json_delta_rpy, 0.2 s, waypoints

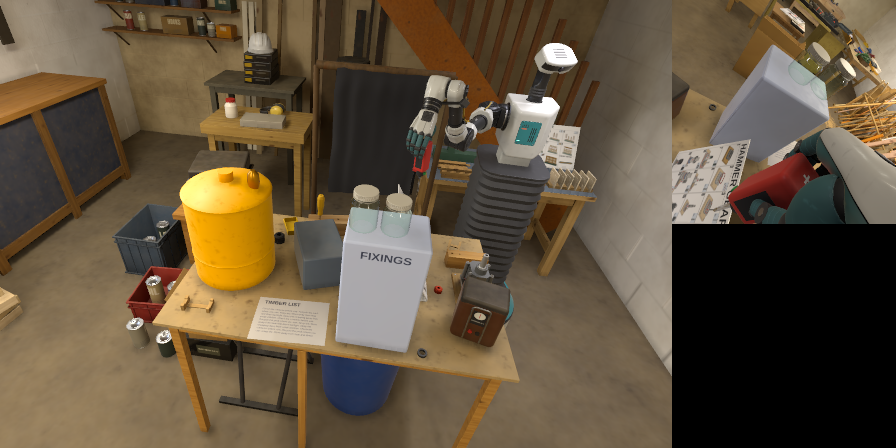R 591 -471 515, -1 -5 -100, 98 -19 0, 32, tips 31 25 123, 20 75 126, 4 70 125, -13 63 120, -28 68 109. Base. Camera 1838 -522 1038, -80 -15 -57, -22 97 5

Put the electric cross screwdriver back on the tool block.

{"arm": {"position": {"x": -25.6, "y": -48.0, "z": 2.0}, "rotation": {"roll": -0.4, "pitch": 0.2, "yaw": -5.5}, "grip": 0.18, "thumb": {"thumb_x": -3.7, "thumb_y": 35.8, "thumb_z": -14.8}, "index": {"index_x": 0.6, "index_y": -26.5, "index_z": -7.9}, "middle": {"middle_x": 0.6, "middle_y": -10.7, "middle_z": -3.9}, "ring": {"ring_x": 0.0, "ring_y": -0.2, "ring_z": -0.1}, "little": {"little_x": 0.1, "little_y": -0.1, "little_z": 0.0}}, "base": {"forward": -0.1, "left": -0.2, "turn_left": 0.0}}
